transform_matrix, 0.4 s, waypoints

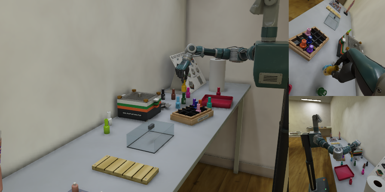R 540 -254 1072, 0 0 -100, 32 95 0, 7, tips 15 30 124, 16 59 126, 7 45 63, -10 42 56, -22 41 51. Base. Camera 124 1592 1488, 34 -90 -27, -94 -35 -2
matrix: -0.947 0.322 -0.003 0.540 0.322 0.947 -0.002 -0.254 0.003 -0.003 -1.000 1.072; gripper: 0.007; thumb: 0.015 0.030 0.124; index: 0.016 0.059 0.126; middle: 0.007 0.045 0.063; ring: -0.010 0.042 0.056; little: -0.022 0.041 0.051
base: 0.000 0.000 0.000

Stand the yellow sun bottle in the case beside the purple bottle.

matrix: -1.000 0.013 -0.009 0.510 0.013 1.000 0.000 -0.200 0.009 0.000 -1.000 1.073; gripper: 0.000; thumb: 0.017 0.046 0.119; index: 0.018 0.043 0.120; middle: 0.007 0.044 0.063; ring: -0.011 0.042 0.056; little: -0.022 0.041 0.050
